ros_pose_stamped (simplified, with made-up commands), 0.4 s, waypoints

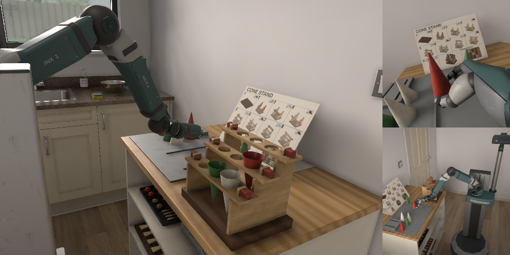R 331 -649 97, 73 -38 -57, -47 -89 0, 29, tips 15 16 124, 15 77 126, 7 44 71. Base. Camera -593 -130 473, 83 -47 -31, -48 -88 4
pose: {position: {x: 0.3314, y: -0.6487, z: 0.0968}, orientation: {x: 0.861, y: -0.212, z: 0.449, w: 0.112}}
gripper: {position: 0.0293}
thumb: {thumb_x: 0.0151, thumb_y: 0.0159, thumb_z: 0.1243}
index: {index_x: 0.0151, index_y: 0.0768, index_z: 0.1256}
middle: {middle_x: 0.0067, middle_y: 0.0436, middle_z: 0.0714}
base: {forward: 0.0000, left: 0.0000, turn_left: 0.000}

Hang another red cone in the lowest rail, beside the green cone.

pose: {position: {x: 0.3322, y: -0.6487, z: 0.1455}, orientation: {x: 0.861, y: -0.211, z: 0.449, w: 0.111}}
gripper: {position: 0.0258}
thumb: {thumb_x: 0.0151, thumb_y: 0.0184, thumb_z: 0.1238}
index: {index_x: 0.0153, index_y: 0.0744, index_z: 0.1255}
middle: {middle_x: 0.0066, middle_y: 0.0435, middle_z: 0.0713}
base: {forward: -0.0001, left: 0.0000, turn_left: 0.000}
